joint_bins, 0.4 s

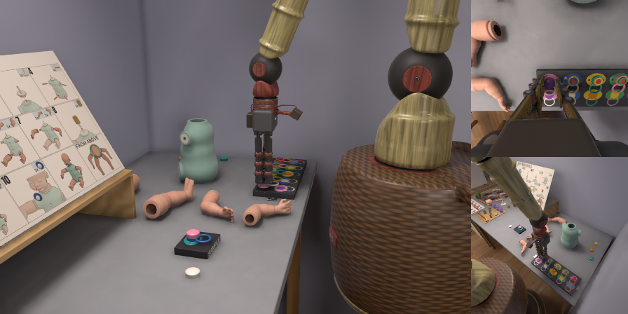R joints 28 -4 44 118 0 23 -14, 346 -167 53, 0 0 -100, -25 -97 0, 25. Torso joints 245. Base. Camera 460 936 437, -3 -96 -29, -100 4 -1

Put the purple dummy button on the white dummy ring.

128 130 130 127 128 125 128 67 128 128 128 128
